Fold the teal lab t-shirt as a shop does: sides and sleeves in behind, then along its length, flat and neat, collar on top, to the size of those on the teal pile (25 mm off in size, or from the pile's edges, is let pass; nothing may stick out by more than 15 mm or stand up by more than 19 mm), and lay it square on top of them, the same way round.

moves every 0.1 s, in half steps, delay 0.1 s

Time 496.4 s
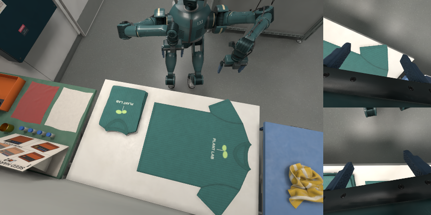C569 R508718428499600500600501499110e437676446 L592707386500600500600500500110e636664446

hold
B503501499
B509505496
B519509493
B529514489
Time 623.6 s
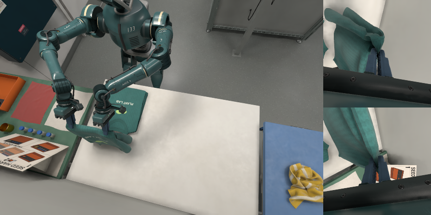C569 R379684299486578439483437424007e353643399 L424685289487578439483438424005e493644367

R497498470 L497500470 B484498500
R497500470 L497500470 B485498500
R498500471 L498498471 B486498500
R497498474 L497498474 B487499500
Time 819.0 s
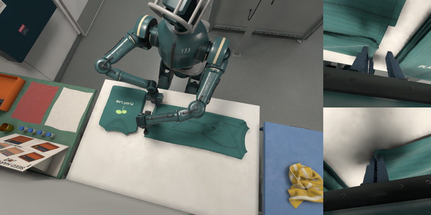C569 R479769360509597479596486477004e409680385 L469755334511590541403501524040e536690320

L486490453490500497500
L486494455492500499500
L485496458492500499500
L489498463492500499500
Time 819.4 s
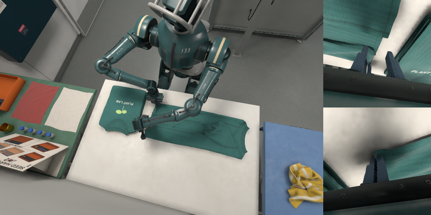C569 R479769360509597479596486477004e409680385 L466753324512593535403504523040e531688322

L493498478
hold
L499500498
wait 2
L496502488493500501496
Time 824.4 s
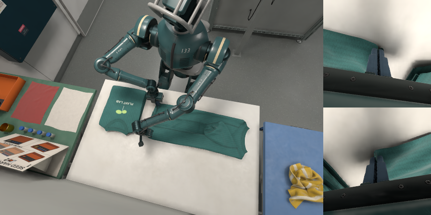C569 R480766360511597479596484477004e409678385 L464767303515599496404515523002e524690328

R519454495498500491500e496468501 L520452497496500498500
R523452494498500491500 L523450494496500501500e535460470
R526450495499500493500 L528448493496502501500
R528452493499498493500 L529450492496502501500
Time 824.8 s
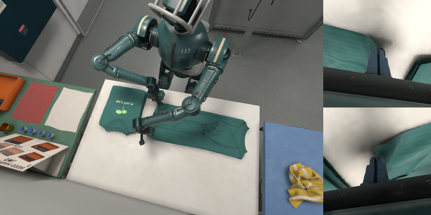C569 R485755358518596478595478477004e409671385 L469756302515598491404517523002e533680320

R518470496 L519468495
R509488498500500497500
L501500502
hold
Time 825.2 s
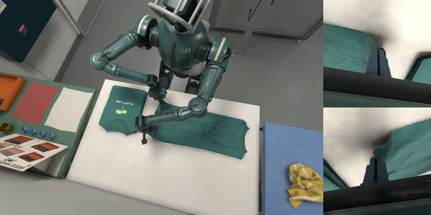C569 R488750358520596478594475478004e409669384 L472750301515598490404517523002e536677318

R500500500
hold
hold
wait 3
R513482497500500497500 L513480497498500504500
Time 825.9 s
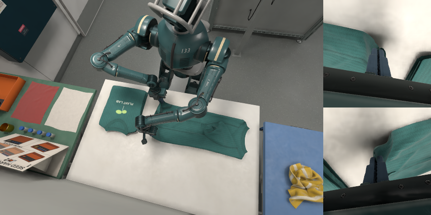C569 R488750358520596478594475478004e409669384 L472751301515598490404517523002e536677318

R526462495501500494500 L528460493497500505500
R539446492502498493500 L540444489495502507500
R545440490504498492500 L545440490495502507500
R549438487504498492500 L550436489496500508500e566454481
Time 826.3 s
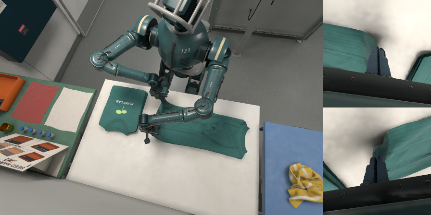C569 R494742356524595480593472478004e412664382 L478742299511599487404514523002e548671314

R551438488504498492500 L551436488497500510500
R553438489504498492500 L554436488497500512500
R554438488504498492500 L557438488497500515500
R557442486503498495500 L559442487496500518500
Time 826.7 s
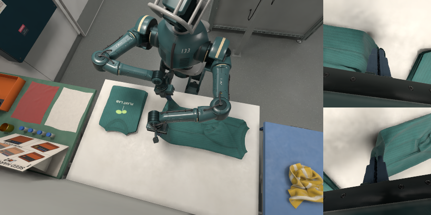C569 R504729354529594483592468478004e418659378 L489728297502599484403506523002e565663311

R560446486505498496500e545472473 L559446487498500517500
R563452486505498496500e552472472 L562450485498500517500
R563454486 L565454485500500516500
R565458485503498498500 L566456484500500516500
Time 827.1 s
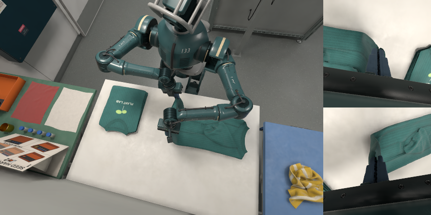C569 R517718351531594486592466478004e429653372 L502717294490598482403494523002e585660313

R566460484503498498500 L566458484501500517500
R566464484503498498500 L568464483501500517500
R566470484503500498500 L568470483501500517500
R565476485503500498500 L565476485500500516500e578506538
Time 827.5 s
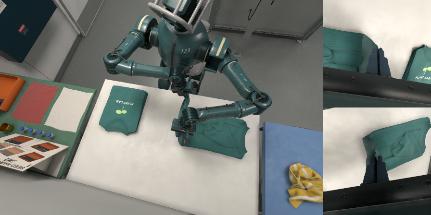C569 R531710347532594489592466479004e441651367 L516709290478596482404482523002e604662319

R562482485 L565482485501500514500e572508540
R560486486502498499500 L563486486501500514500e565514541
R560490486 L560490486501498514500e556516540
R556492487502500499500 L557492486501498512500e551512539
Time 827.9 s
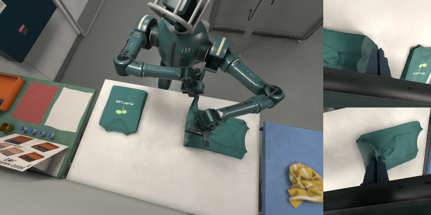C569 R544706344533594491591466479004e454651363 L530705287468593482407472522002e618664327

R550494489502500499500 L551494488501500512500
R531498494 L531498494
L512500499
hold
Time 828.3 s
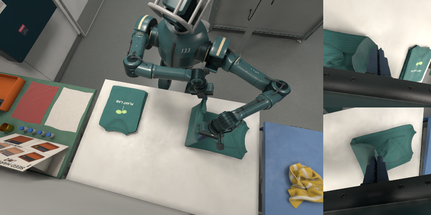C569 R552705342533594492592466478004e461651362 L538704285462591483409466522002e623666332

hold
hold
hold
hold
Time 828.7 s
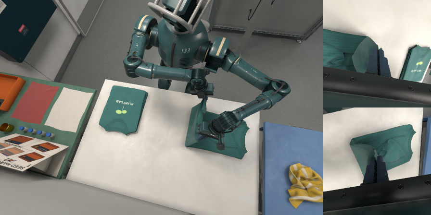C569 R552705342533594492591466478004e461651362 L538704285462591483409466522002e623666332

hold
hold
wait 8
R499498498 L497500500
R497498500 B500501500
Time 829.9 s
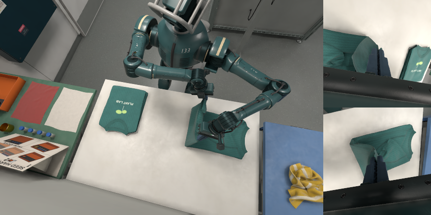C569 R552705342533594492591466478004e461651362 L538704285462591483408466522002e623666332

R496500501 L496500501 B499502500
R496500501 L496500501 B499503500
R496500501 L494500502 B499503500
R494500502 L493500501 B500503500
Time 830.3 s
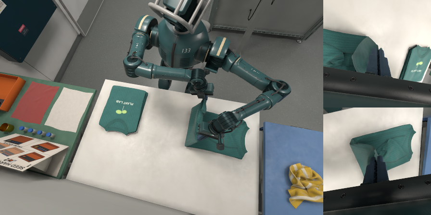C569 R552705342533594492591466478004e461651362 L538704285462591483408466522002e624666332

R491500502 L491500502 B499504500
R491500502 L491498502 B499505500
R491500502 L490500503 B499505500
R488500501 L488500501 B499506500
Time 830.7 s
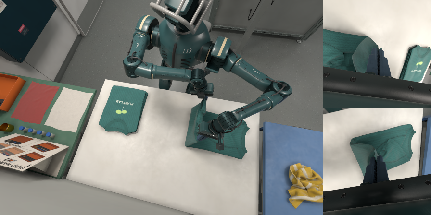C569 R552705342534594492591465478004e461651362 L538704285462591483408466522002e624666330

R486500501 L487500503 B498506500
R487500503 L487500503 B498507500
R487500505 L485500504 B498507500
R484500502 L484500502 B498508500
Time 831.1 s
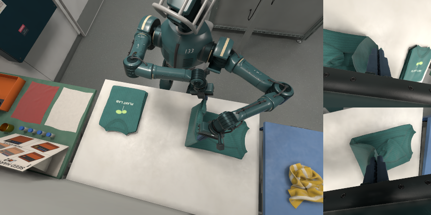C569 R552705342534594492591466478004e461651362 L538704285462591483408466522002e625665329

R484500502 L484500502 B498508500
R482500504 L482498504 B498509500
R481500505 L481500505 B498509500
R480500503 L481500505 B498510500
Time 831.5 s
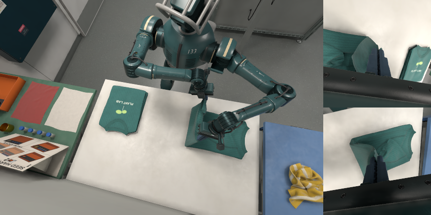C569 R552705342534594492591466478004e461651362 L538704285462591483409466522002e627665326

R480500503 L480500503 B498510500
R480500503 L478500504 B498510499
R478498504 L478500504 B497511499
R477498506 L477500506 B497512500
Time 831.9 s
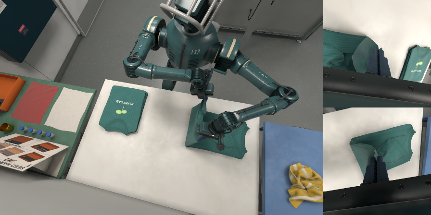C569 R552705342533594492591466478004e461651362 L538704285462591483409466522002e628664322

R477500506 L478500504 B497512500
R477500506 L475500504 B497512500
R474500505 L474500505 B497513500
R474500505 L474498505 B497513500
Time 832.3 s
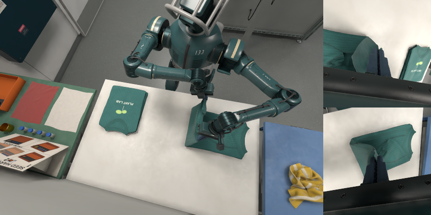C569 R552705342534594492591466478004e461651362 L538704285462591483409466522002e630664318

R472500504 L474500505e483488491 B497514500
R471500505 L472500507 B497514500
R472500507 L472498507 B496514500
R472500507 L471498505 B496514500
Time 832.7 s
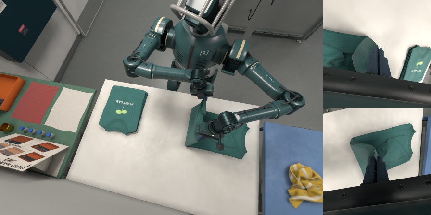C569 R552705342534594492591466478004e461652363 L538704285462591483409466522002e631662315

R471500508 L469500506 B496515500
R469498506e474494515 L469500506 B497516500
R468500505 L469500506 B497516500
R468500505 L469500506 B496515500
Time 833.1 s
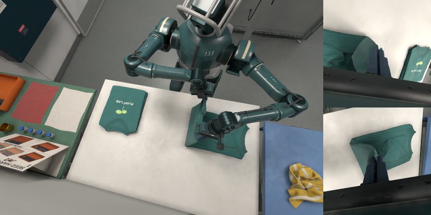C569 R552705342534594492591465478004e461651365 L538704285462591483409466522002e632661311

R468500507 L467500506 B496516500
R468498507 L468500507 B496516500
R468500507 L468500507 B496517500
R467500506 L467500506 B496516500
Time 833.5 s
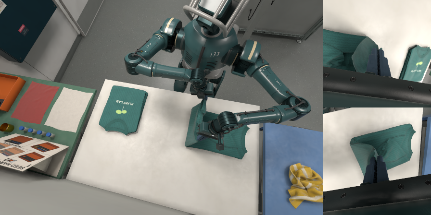C569 R552705342534594492591465478004e462652367 L538704285462591483409466522002e633660307

R465500507 L465498507 B496517499
R465500507 L465498507 B496517499
R467500506 L467500506 B496517500
R467500506 L467500506 B496517500
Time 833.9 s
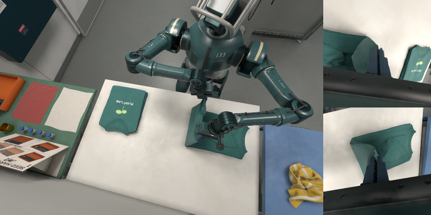C569 R552705342534594492591465478004e462653370 L538704285462591483409466522002e633660304

R465500507 L465500507e471490495 B496518500
R463500508 L463500508 B496518500
R465500507 L466498509 B496518500
R465500507 L465500507 B495517500
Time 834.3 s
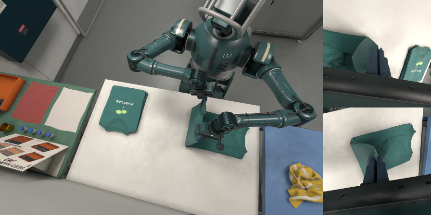C569 R552705342534594492591465478004e464655374 L538704285462591483409466522002e634658301

R465500507 L465500507 B495517500
R465500507 L465500507 B496518500
R465500507 L465498507 B496518500
R464500506e477496533 L465500507 B496518500
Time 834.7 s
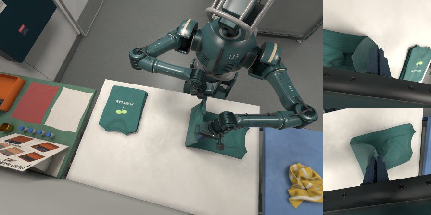C569 R552705342534594492591465478004e465656377 L538704285462591483409466522002e634658299

R463500508e477498533 L463500508 B496518500
R463498508 L463500508 B496518499
R465500507 L467500506 B496518500
R465500507 L465500507 B495518500
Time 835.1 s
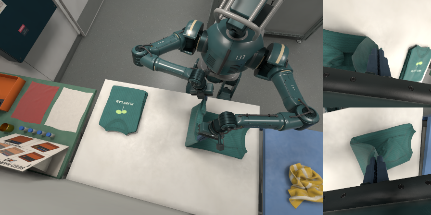C569 R552705342534594492591465478004e468657382 L538704285462591483409466522002e634658297

R465500507 L465498507 B496517500
R465500507 L465500507 B496517500
R465500507 L465500507 B496517500
R465500507 L465500507e465490507 B496517500
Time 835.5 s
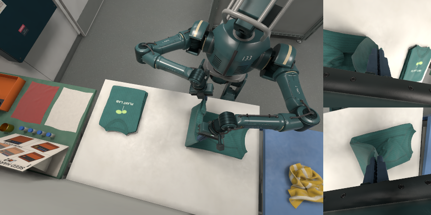C569 R552705342534594492591465478004e472659389 L538704285462591483409466522002e634658296

R468498507 L468498507e468492507 B496517500
R467500506 L465500507 B496517500
R467500506 L465500507 B496517499
R467500506 L468498507 B496517499
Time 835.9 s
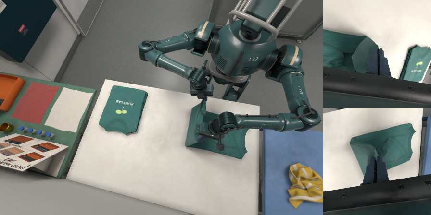C569 R552705342534594492591465478004e475660392 L538704285462591483409466522002e634657296

R468500507 L469500506 B496516500
R468500507 L469500506 B496516500
R468500507 L469500506 B496515500
R469500506e494498528 L468500507 B496515500
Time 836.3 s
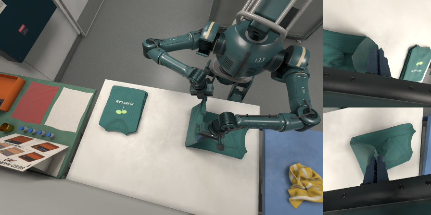C569 R552705342534594492591466478004e480662398 L538704285462591483409466522002e634657296

R469500506498500501500 L469500506 B496515500
R469500506 L469500506 B497515500
R471500505 L471500505 B497515500
R471500505 L472500507 B497514500
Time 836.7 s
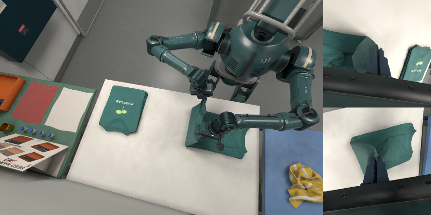C569 R552705342533594492591466478004e485663403 L538704285462591483409466522002e634658297

R472500507 L474500505 B496514500
R474500505 L474498505 B497513500
R475500504 L474498505 B497513500
R474500505 L474500505 B497513500
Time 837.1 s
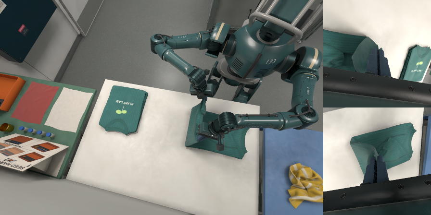C569 R552705342533594492591466478004e491664407 L538704285462591483409466522002e634658299

R475500507 L474500505 B497513500
R478498504 L477498506 B497512500
R477500503 L478500504 B497511500
R477500506 L478502504 B497511500
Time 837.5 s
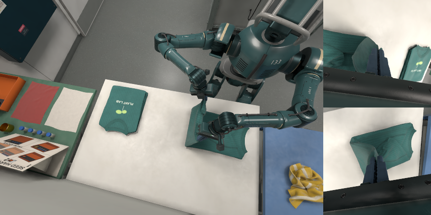C569 R552705342533594492591466478004e496665409 L538704285462591483409466522002e634659301

R479500506 L478500504 B498511500
R481500505 L481498505 B498510499
R480500503 L481500505 B498509499
R480500503 L481500505e484494515 B498509500
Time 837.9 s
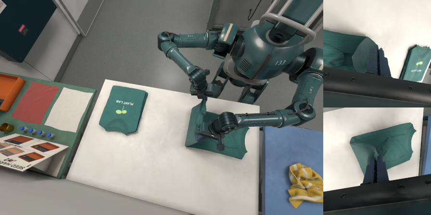C569 R552705342533594492591466478004e499666411 L538704285462591483409466522002e634659303

R482500504 L482500504 B498509500
R485500504 L484498502 B498508500
R485500504 L484500502 B498508500
R485500504 L484500505 B498507500
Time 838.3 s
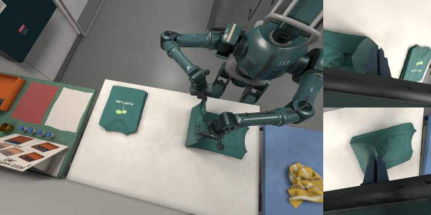C569 R552705342533594492591466478004e503666413 L538704285462591483409466523002e633659305

R487500503 L487500503 B498507500
R488500501 L488500501 B498506500
R488500501 L488500501 B499505500
R490500503 L490500503 B499505500
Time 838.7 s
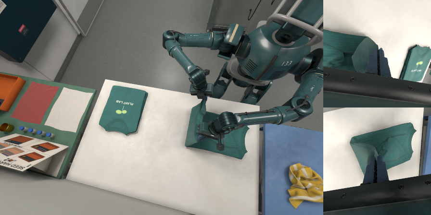C569 R552705342533594492591466478004e506667414 L538704285462591483409466523002e633659307

R490500503 L490500503 B499505500
R493500501 L493500501 B499504500
R496498501 L494498502 B499503500
R493500501 L494500502 B499503500
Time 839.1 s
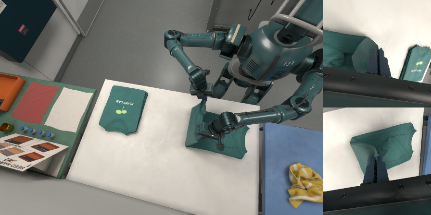C569 R552705342533594492591466478004e508667415 L538704285462591483409466523002e632660310

L496500501
R498500501 L497500500 B500502500
R498500501
L497500500
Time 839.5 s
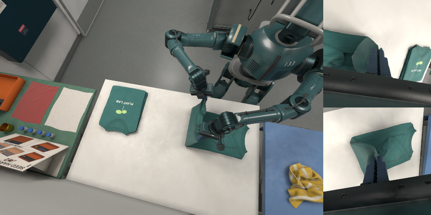C569 R552705342533594492591466478004e508667415 L538704285462591483409466523002e632660310

hold
hold
hold
hold
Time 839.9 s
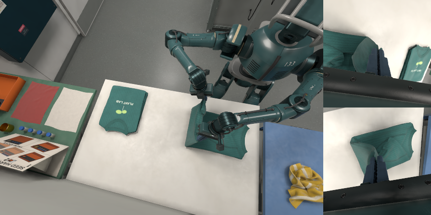C569 R552705342533594492591466478004e509667415 L538704285462591483409466523002e632660310

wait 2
R516500498502500506500 L518500496502500499500
R532500495503500513500 L533502494500498497500
R544502491504500518500 L544502488501500494500
R547502489505500519500 L549502487502502493500
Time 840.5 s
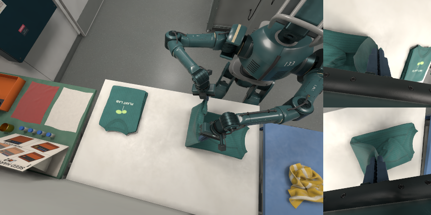C569 R555705341529596493593470478004e509666412 L541704284463591483408467522002e636660307

R550504489506500521500 L551504488505502493500
R554506488506500521500 L556506487505500493500
R557508486506500523500 L557508486505502493500
R559510487506500523500e530470408 L560510486506502495500e553496467
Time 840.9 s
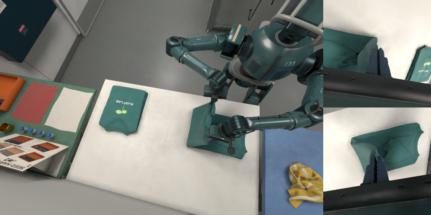C569 R567706339512599497596488477004e511661393 L553705281468593485407471522002e647659298

R559516487504500522500e538470409 L560516486508502497500
R559524487506500521500 L560522486506502498500
R557532486506500521500 L557534486509502498500
R555540485505500519500 L556542484509502498500
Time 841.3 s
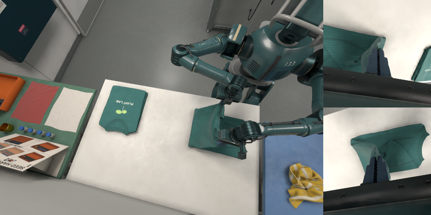C569 R578709336497600501597503477003e518657378 L564708279469595489407472522002e656660293

R551544488505500519500 L553546487509502498500
R548546490504500518500 L550546489508502497500
R545544490503500513500 L544544488507502499500
R541544491501500512500 L540544489506502501500
